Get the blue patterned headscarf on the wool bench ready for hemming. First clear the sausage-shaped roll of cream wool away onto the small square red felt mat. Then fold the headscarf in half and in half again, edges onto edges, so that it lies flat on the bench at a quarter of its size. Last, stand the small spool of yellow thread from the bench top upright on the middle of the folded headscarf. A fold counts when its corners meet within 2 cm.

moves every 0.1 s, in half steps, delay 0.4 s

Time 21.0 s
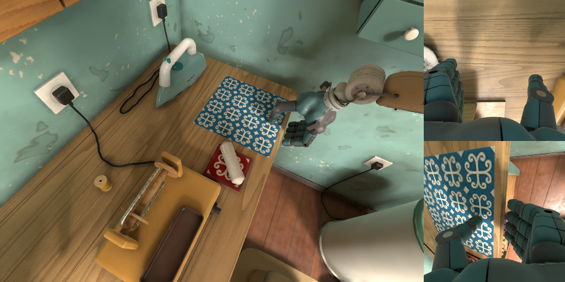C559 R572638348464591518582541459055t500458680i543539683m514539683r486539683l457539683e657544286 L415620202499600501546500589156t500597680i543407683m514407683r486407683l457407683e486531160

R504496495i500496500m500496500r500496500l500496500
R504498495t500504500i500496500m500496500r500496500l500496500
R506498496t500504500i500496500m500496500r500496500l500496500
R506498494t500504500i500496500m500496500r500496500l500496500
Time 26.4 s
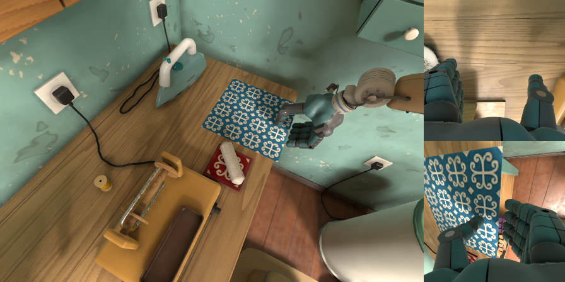C559 R576637346463591518582541459044t500463680i543533683m514533683r486533683l457533683e661542284 L415620202499600501546500589156t500597680i543407683m514407683r486407683l457407683e486531160

R498498499t500505500i500497500m500497500r500497500l500497500
R496498499t500514496i500493498m500493498r500493498l500493498
R497496497496500492500t500516495i500492498m500492498r500492498l500492498
R501494496494500487500i500494498m500494498r500494498l500494498
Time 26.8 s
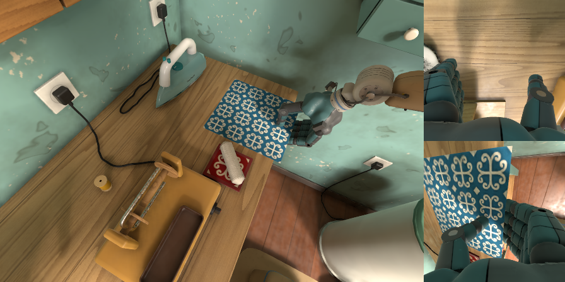C559 R575636347463591518582541459027t500473678i543526683m514526683r486526683l457526683e661542285 L415620202499600501546500589156t500597680i543407683m514407683r486407683l457407683e486531160

R503494497493500485500t500510497i500495499m500495499r500495499l500495499
R501494498493500485500t500507498
R501494498493500483500t500505499i500496500m500496500r500496500l500496500
R501494498493500485500t500504499i500497500m500497500r500497500l500497500
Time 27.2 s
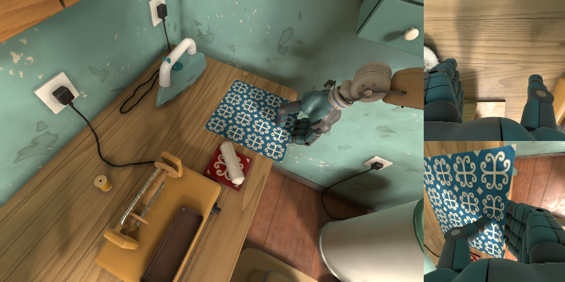C559 R574635347467593516583537458013t500482676i543520682m514520682r486520682l457520682e659542286 L415620202499600501546500589156t500597680i543407683m514407683r486407683l457407683e486531160

R501496496t500504500i500497500m500497500r500497500l500497500
Rt500504500i500497500m500497500r500497500l500497500
Rt500490506i500503502m500503502r500503502l500503502
Rt500492505i500503502m500503502r500503502l500503502
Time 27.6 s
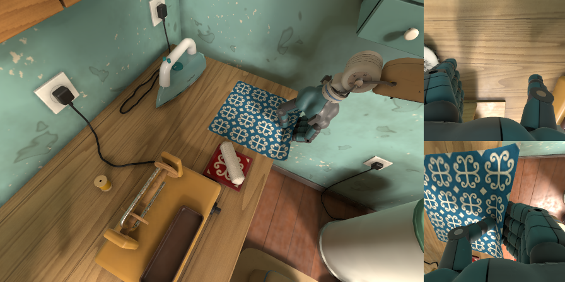C559 R575634347478597511587525457001t500489674i543516681m514516681r486516681l457516681e654543290 L415620202499600501546500589156t500597680i543407683m514407683r486407683l457407683e486531160

Rt500499502i500500501m500500501r500500501l500500501
R501498498499500496500t500506498i500497499m500497499r500497499l500497499
R501498498496500488500t500505498
R499496497494500487500t500503499
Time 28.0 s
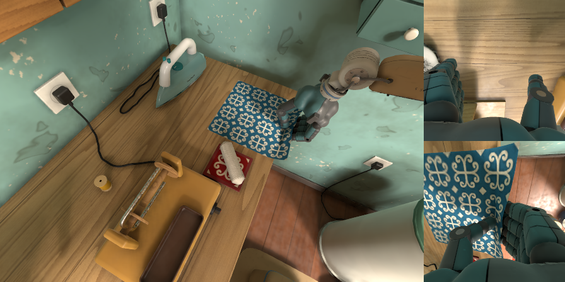C559 R575634347479597510587523456001t500489676i543515682m514515682r486515682l457515682e653543291 L415620202499600501546500589156t500597680i543407683m514407683r486407683l457407683e486531160

R499496497496500492500i500499500m500499500r500499500l500499500
R501496496498500495500t500499501
R501498496
hold
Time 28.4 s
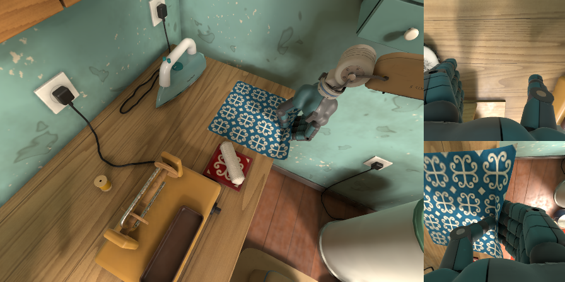C559 R575634347485599508588517456000t500490676i543513682m514513682r486513682l457513682e651543292 L415620202499600501546500589156t500597680i543407683m514407683r486407683l457407683e486531160

hold
hold
hold
hold
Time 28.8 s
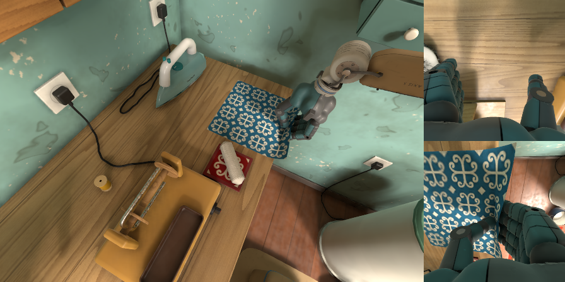C559 R575633347488599506589514456000t500490677i543513682m514513682r486513682l457513682e648544293 L415620202499600501546500589156t500597680i543407683m514407683r486407683l457407683e486531160

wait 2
R501494498502500501500i500500501m500500501r500500501l500500501
R498490499t500499501
R493484502501500503500
R489476502501500504500
R483470507503500503500
R478468509
R470468513501500503500
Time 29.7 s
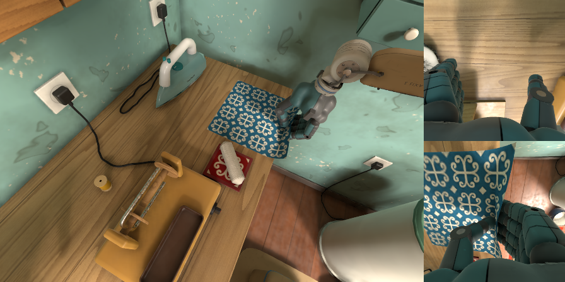C559 R574632347487599506589514456000t500489677i543513683m514513683r486513683l457513683e648544293 L415620202499600501546500589156t500597680i543407683m514407683r486407683l457407683e486531160

R462468519
R455474520501500503500
R447480524503500503500
R445488525504502506500
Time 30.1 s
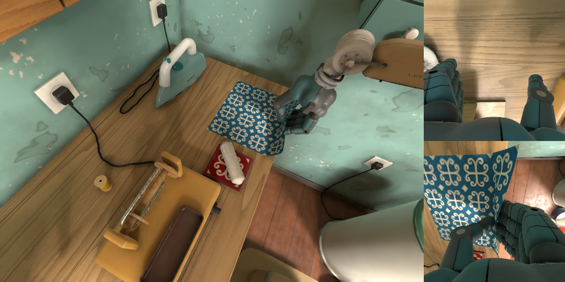C559 R570626349485599508588516456000t500488678i543513683m514513683r486513683l457513683e648541296 L415620202499600501546500589156t500597680i543407683m514407683r486407683l457407683e486531160

R440492528506502508500
R440498528506500508500
R438500527505500510500
R442502527505500510500
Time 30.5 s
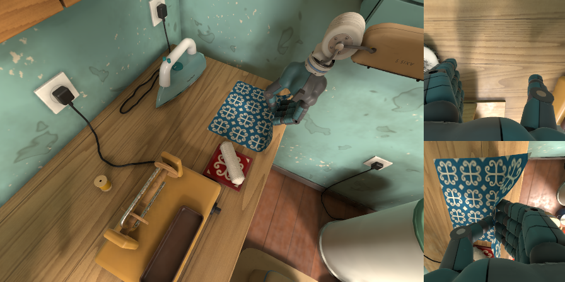C559 R560621354483598508588519456000t500488678i543513683m514513683r486513683l457513683e640542299 L415620202499600501546500589156t500597680i543407683m514407683r486407683l457407683e486531160

R452504522506500508500
R466502514504500506500
R478500507
R490498503503500503500
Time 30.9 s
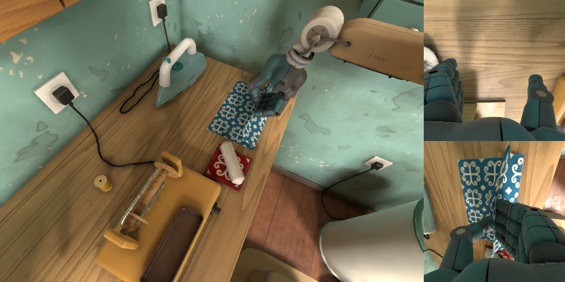C559 R546620361477597511586525456000t500488678i543513683m514513683r486513683l457513683e628545301 L415620202499600500546500589156t500597680i543407683m514407683r486407683l457407683e487531160

hold
R503500497502502501500
hold
hold
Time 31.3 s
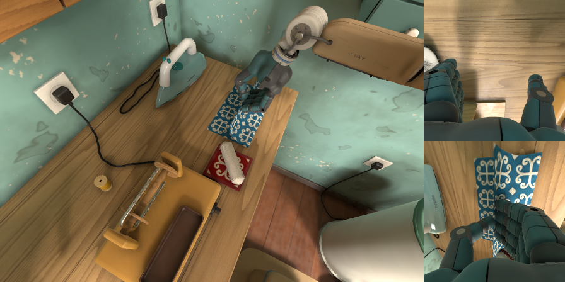C559 R538621366473595513585530457000t500488678i543513683m514513683r486513683l457513683e620546301 L415620202499600501546500589156t500597680i543407683m514407683r486407683l457407683e487531160

hold
hold
hold
R501498496
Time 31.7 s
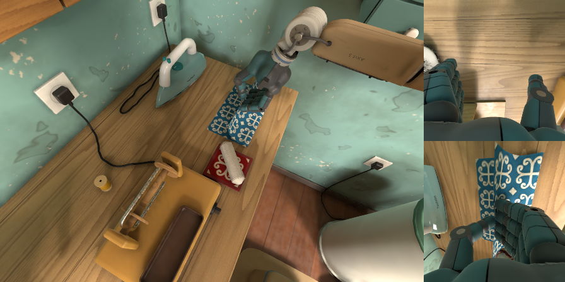C559 R537621366472595514585531457000t500488678i543513683m514513683r486513683l457513683e620546301 L415620202499600501546500589156t500597680i543407683m514407683r486407683l457407683e487531160

R496500499499500497500
R490502503498500495500
R481506506496500492500
R474510508496500488500
R471510509494500487500
R477512507494500487500
R486516504
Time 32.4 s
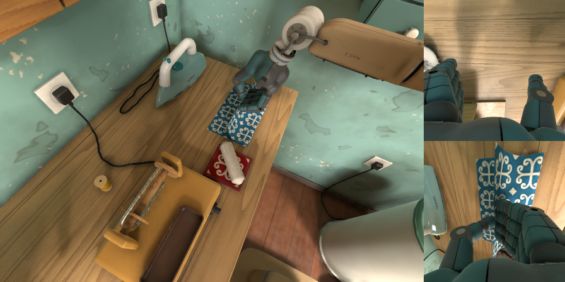C559 R536622367474596513585529456000t500488678i543513683m514513683r486513683l457513683e617546302 L415620202499600501546500589156t500597680i543407683m514407683r486407683l457407683e487531160

R494518498499500496500
R501514496
R502508494
hold
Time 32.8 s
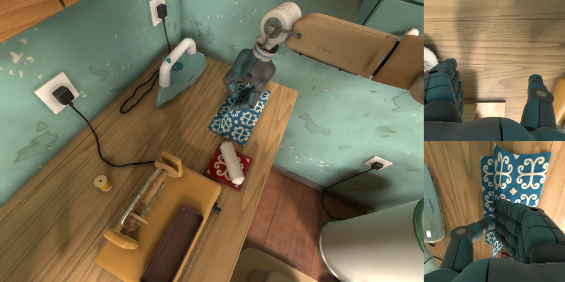C559 R530625370483598508587519455000t500488678i543513683m514513683r486513683l457513683e601543303 L415620202499600500546500589156t500597680i543407683m514407683r486407683l457407683e487531160

hold
hold
hold
hold
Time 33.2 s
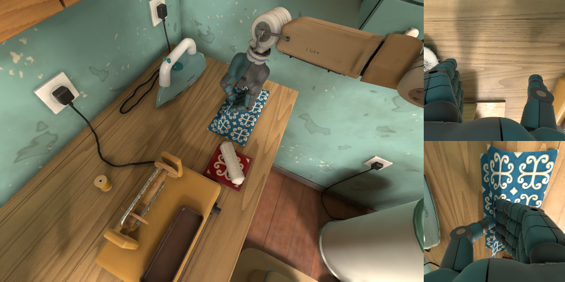C559 R529629370485599507588517455000t500488678i543513683m514513683r486513683l457513683e595543303 L415620202499600501546500589156t500597680i543407683m514407683r486407683l457407683e487532160

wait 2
Rt500499501
R502496494t500496501i500502500m500502500r500502500l500502500
Rt500490502i500507501m500507501r500507501l500507501
Rt500487502i500509501m500509501r500509501l500509501
hold
Ri500504500m500504500r500504500l500504500
hold
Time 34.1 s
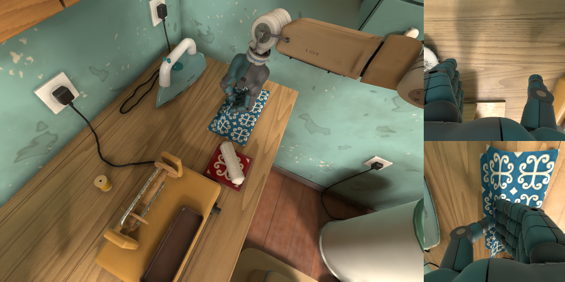C559 R529629370485599507588517455000t500488678i543513683m514513683r486513683l457513683e595543303 L415620202499600501546500589156t500597680i543407683m514407683r486407683l457407683e487532160

hold
hold
hold
R502496494
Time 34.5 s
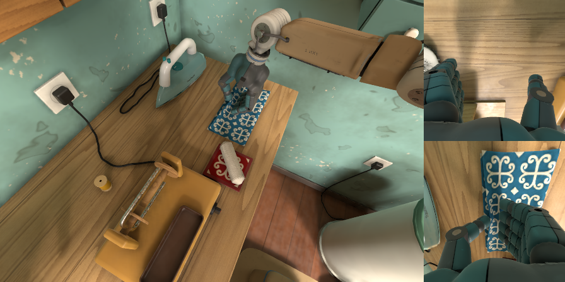C559 R529629370485599507588517455018t500477680i543521684m514521684r486521684l457521684e595543303 L415620202499600501546500589156t500597680i543407683m514407683r486407683l457407683e487532160

R501494496
R499490496t500497500i500503500m500503500r500503500l500503500
R502482494t500492500i500508500m500508500r500508500l500508500
R505474493t500498500i500502500m500502500r500502500l500502500
R511466491499500497500t500494500i500506500m500506500r500506500l500506500
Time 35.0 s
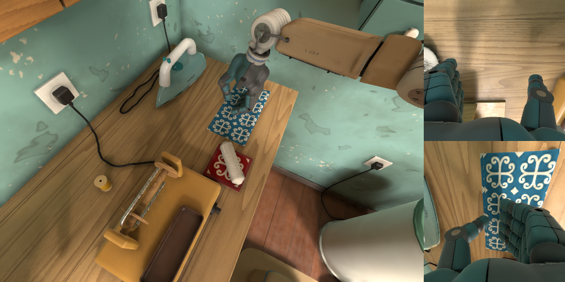C559 R529629370485599507588517455022t500475681i543522684m514522684r486522684l457522684e595543303 L415620202499600501546500589156t500597680i543407683m514407683r486407683l457407683e487532160

R517458489498500495500t500492500i500507500m500507500r500507500l500507500
R527452484496500492500
R534456480495500490500
R529468485495500490500
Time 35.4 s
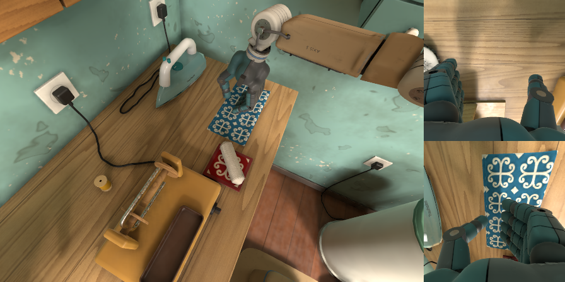C559 R529626370485599507588517455030t500471681i543527684m514527684r486527684l457527684e596543303 L415620202499600501546500589156t500597680i543407683m514407683r486407683l457407683e487532160

R518480489496500492500
R509490493497500497500
hold
hold
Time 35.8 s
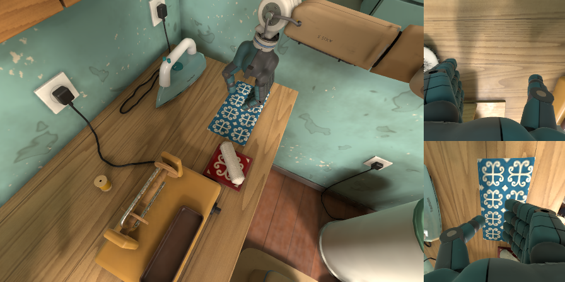C559 R534617368490599505589511455043t500464681i543533684m514533684r486533684l457533684e602542305 L415620202499600501546500589156t500597680i543407683m514407683r486407683l457407683e487532160

R504510495499500497500
R504524495498500495500
R502540494498500493500
R501548496498500493500
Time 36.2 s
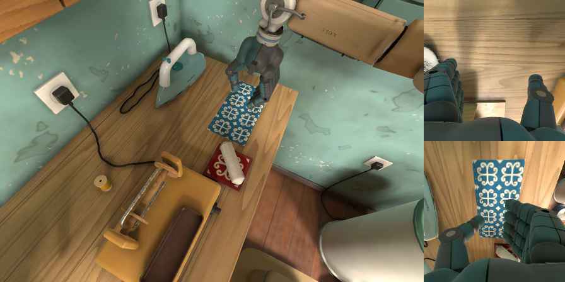C559 R536615367494600503589507455045t500463681i543534684m514534684r486534684l457534684e603541306 L415620202499600500546500589156t500597680i543407683m514407683r486407683l457407683e487531160

R504550495498500495500
R503540492
R503524492
R501512492
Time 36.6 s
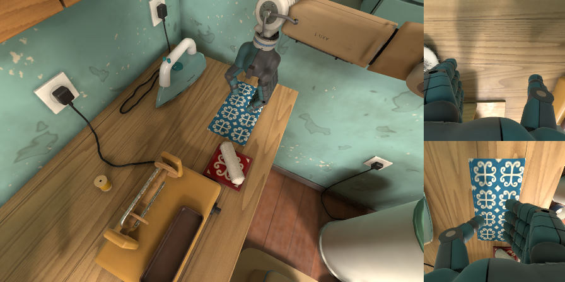C559 R536620367497600501589503455045t500463681i543534684m514534684r486534684l457534684e598541305 L415620202499600501546500589156t500597680i543407683m514407683r486407683l457407683e487532160

R503504492
R498496493
hold
hold
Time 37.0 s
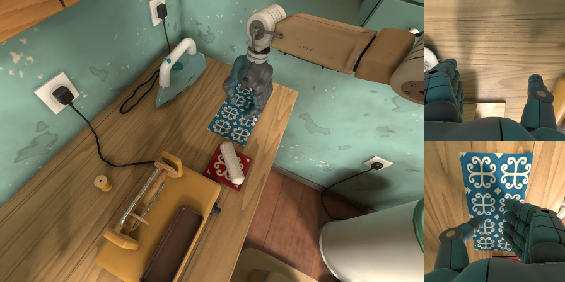C559 R536630367500600499589500455045t500463681i543534684m514534684r486534684l457534684e591541304 L415620202499600500546500589156t500597680i543407683m514407683r486407683l457407683e487532160

hold
hold
hold
Rt500501500
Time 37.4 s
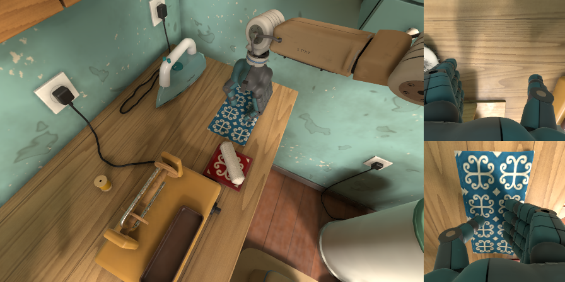C559 R537632367500600499589499454046t500463681i543534684m514534684r486534684l457534684e589540304 L415620202499600501546500589156t500597680i543407683m514407683r486407683l457407683e487532160

R484484497
hold
R480482495t500502500
R479480495
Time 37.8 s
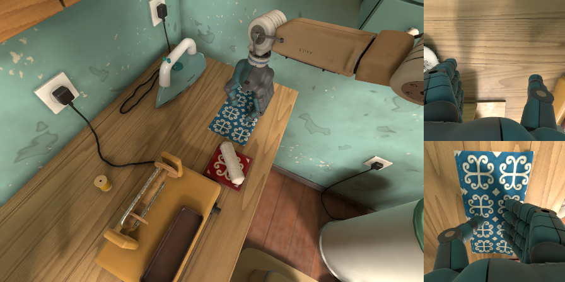C559 R538632366500600498589499454047t500461681i543534684m514534684r486534684l457534684e590541304 L415620201499600501546500589156t500597680i543407683m514407683r486407683l457407683e487531160

R480480495t500503500
hold
Rt500501500
Rt500499500
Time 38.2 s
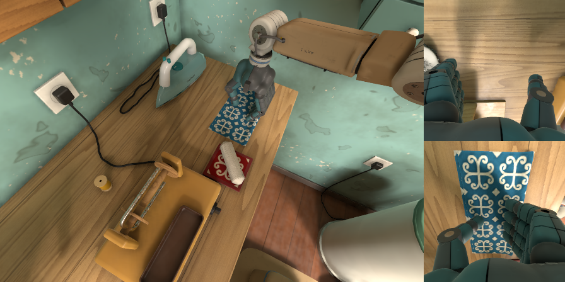C559 R539632367500600498588499453047t500461680i543534684m514534684r486534684l457534684e591541304 L415620202499600501546500589156t500597680i543407683m514407683r486407683l457407683e487531160

Rt500499500
hold
hold
L511496493
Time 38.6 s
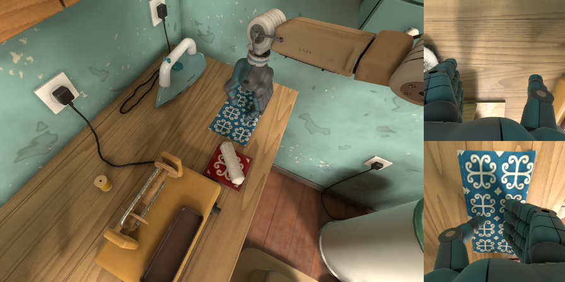C559 R538632367500600499589499454045t500463680i543534684m514534684r486534684l457534684e591541304 L415620202499600500546500589156t500597680i543407683m514407683r486407683l457407683e487532160

R494488494
R494490494
hold
hold
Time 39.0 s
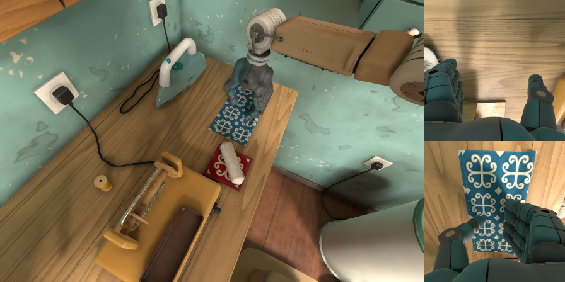C559 R537631367500600499589499454045t500463680i543534684m514534684r486534684l457534684e590541304 L415620202499600501546500589156t500597680i543407683m514407683r486407683l457407683e487532160

hold
hold
hold
R494488494
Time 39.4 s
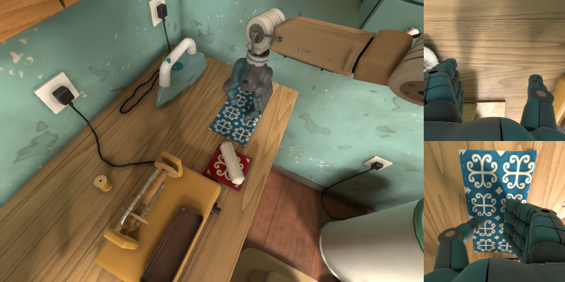C559 R537631367500600499589499454045t500463680i543534684m514534684r486534684l457534684e590541304 L415620202499600501546500589156t500597680i543407683m514407683r486407683l457407683e487532159

R494490494
hold
hold
hold
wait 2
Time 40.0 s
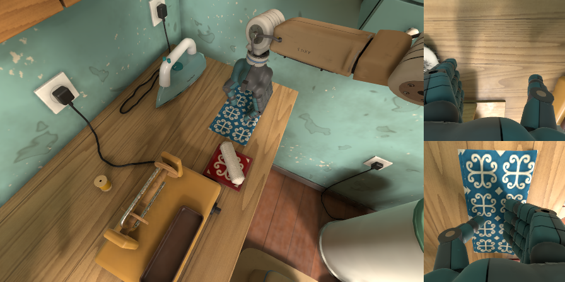C559 R537632367501600499589499454045t500463680i543534684m514534684r486534684l457534684e590540303 L415620202499600501546500589156t500597680i543407683m514407683r486407683l457407683e487532159

hold
R492488493
R492488493503498503500
hold
hold
R491488495
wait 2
R491486495503494503500
R491486495503488503500
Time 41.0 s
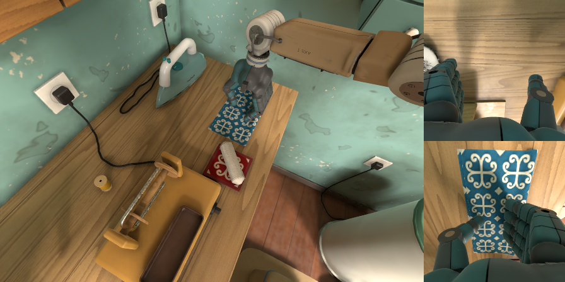C559 R537632367500600499589499454046t500463680i543534684m514534684r486534684l457534684e590541303 L415620202499600501546500589156t500597680i543407683m514407683r486407683l457407683e487532160

R491486495503480503500
R491486495504470501500
R494486494502464501500i500501500
R494486494501464503500
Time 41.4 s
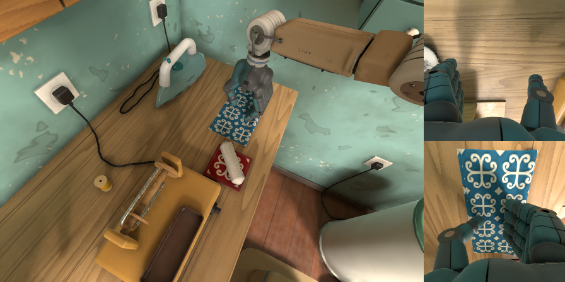C559 R538632367500600499589499455046t500462680i543534684m514534684r486534684l457534684e590541303 L415620202499600501546500589156t500597680i543407683m514407683r486407683l457407683e487532160

R494486494503468503500t500500501
R492486493503480503500
hold
hold
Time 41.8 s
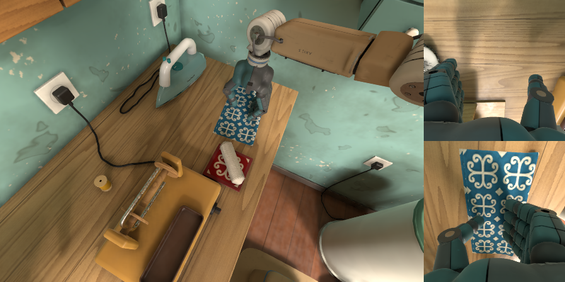C559 R538632367501600499596499472046t500462680i543534684m514534684r486534684l457534684e590541303 L415620202499600501546500589156t500597680i543407683m514407683r486407683l457407683e487532160

hold
R492488493501492503500
R494488494501486503500
R496488492503476503500
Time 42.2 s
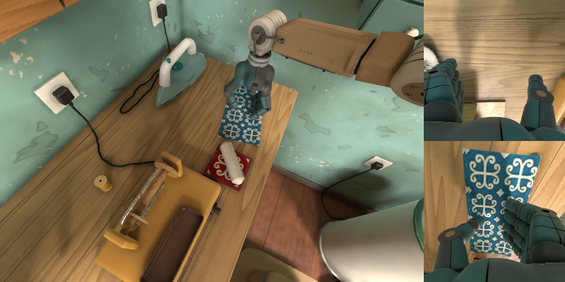C559 R539632367501600499599499486046t500462681i543534684m514534684r486534684l457534684e591541303 L415620202499600501546500589156t500597680i543407683m514407683r486407683l457407683e487532160

R496490492503468503500
R496490492501464503500t500500499
R497490490501464503500
R495490490502464501500
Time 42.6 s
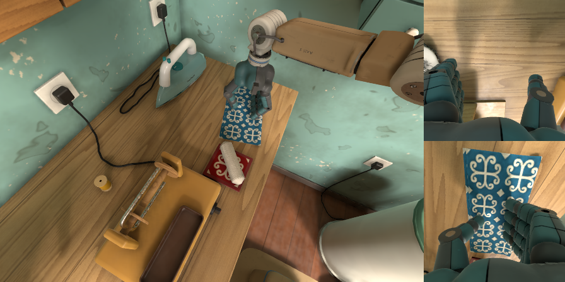C559 R539632367501600499600499492046t500462681i543534684m514534684r486534684l457534684e591541304 L415620202499600501546500589156t500597680i543407683m514407683r486407683l457407683e487532160

R495490490501464503500
R496490488501464503500
R498492489501464503500
R496492488501464503500
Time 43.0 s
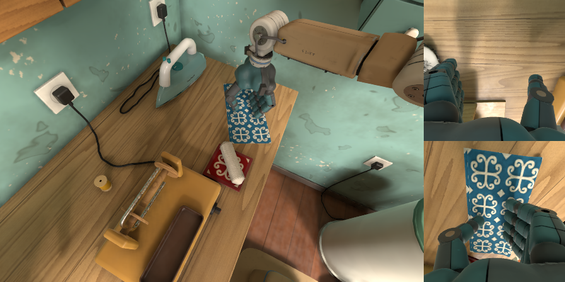C559 R540632366501600499598499517046t500463680i543534684m514534684r486534684l457534684e592542303 L415620202499600501546500589156t500597680i543407683m514407683r486407683l457407683e487532160

R496492488501464503500
R492490487501464504500
R494492485501464504500
R501496485499464502500
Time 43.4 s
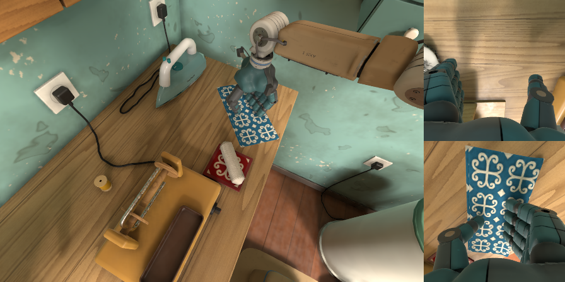C559 R540632365501600499591499542046t500463680i543534684m514534684r486534684l457534684e593543303 L415620202499600501546500589156t500597680i543407683m514407683r486407683l457407683e487532160

R503498484500466500500
R501498484500468500500
R501500484500466500500
R501502484500466500500
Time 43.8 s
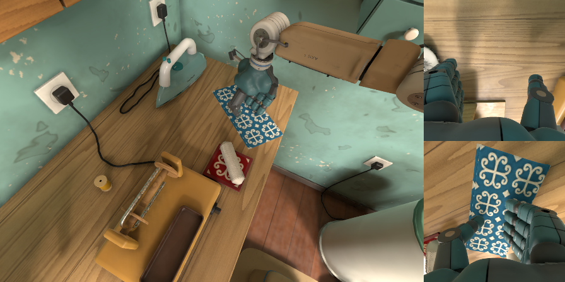C559 R539632363500600500576500565046t500463680i543534684m514534684r486534684l457534684e596544302 L415620202499600501546500589156t500597680i543407683m514407683r486407683l457407683e487532160

R501502484500468500500
R501500484499472502500
R501502485499480502500
R501502490500490500500
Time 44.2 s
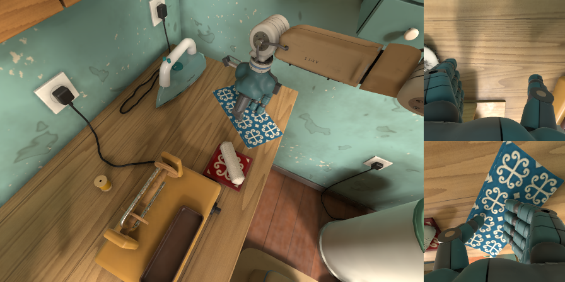C559 R538632361500600500556500583046t500463680i543534684m514534684r486534684l457534684e596545301 L415620202499600501546500589156t500597680i543407683m514407683r486407683l457407683e487532160

hold
hold
R502502494500500500500
R503502492499494502500t500500501
